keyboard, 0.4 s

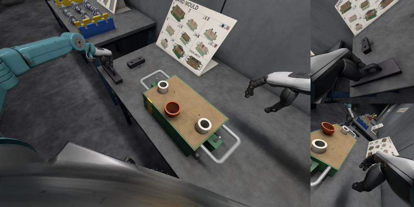R 334 326 224, -1 100 0, -46 0 89, 53, tips 15 13 125, 24 80 125, 6 81 125. L -259 475 559, 0 100 0, -57 0 -82, 0, tips 14 -41 123, 24 -49 125, 4 -46 122. Base. Camera 529, 0 84 55, 100 0 0

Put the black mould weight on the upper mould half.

L> r39 s1 thumb 0 -2 -1
